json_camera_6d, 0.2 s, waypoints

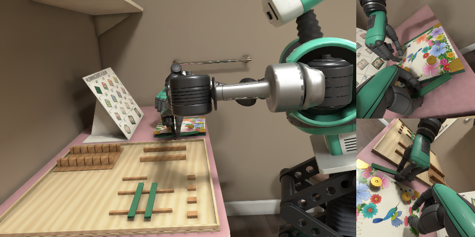R -45 -3 1290, -8 98 20, -33 16 -93, 4, tips 15 33 124, 16 61 126, 7 43 74, -10 41 66, -21 39 60. L -5 60 1175, 6 95 30, 24 28 -93, 9, tips 15 -34 124, 24 -57 125, 6 -58 125, -10 -43 56, -22 -42 51. Base. Camera 385, -7 -96 -26
{"right": {"position": [-0.045, -0.003, 1.290], "rotation": [0.940, 0.138, -0.312, -0.332, 0.159, -0.930], "gripper": 0.004, "thumb": [0.015, 0.033, 0.124], "index": [0.016, 0.061, 0.126], "middle": [0.007, 0.043, 0.074], "ring": [-0.010, 0.041, 0.066], "little": [-0.021, 0.039, 0.060]}, "left": {"position": [-0.005, 0.060, 1.175], "rotation": [0.969, -0.125, 0.215, 0.242, 0.278, -0.930], "gripper": 0.009, "thumb": [0.015, -0.034, 0.124], "index": [0.024, -0.057, 0.125], "middle": [0.006, -0.058, 0.125], "ring": [-0.010, -0.043, 0.056], "little": [-0.022, -0.042, 0.051]}, "base": [0.000, 0.000, 0.000]}

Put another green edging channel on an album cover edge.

{"right": {"position": [-0.045, -0.003, 1.290], "rotation": [0.940, 0.138, -0.312, -0.332, 0.159, -0.930], "gripper": 0.004, "thumb": [0.015, 0.033, 0.124], "index": [0.016, 0.061, 0.126], "middle": [0.007, 0.043, 0.074], "ring": [-0.010, 0.041, 0.066], "little": [-0.021, 0.040, 0.060]}, "left": {"position": [-0.004, 0.060, 1.177], "rotation": [0.968, -0.125, 0.216, 0.243, 0.278, -0.929], "gripper": 0.000, "thumb": [0.017, -0.056, 0.116], "index": [0.022, -0.047, 0.122], "middle": [0.005, -0.048, 0.121], "ring": [-0.010, -0.043, 0.056], "little": [-0.021, -0.042, 0.051]}, "base": [0.000, 0.000, 0.000]}
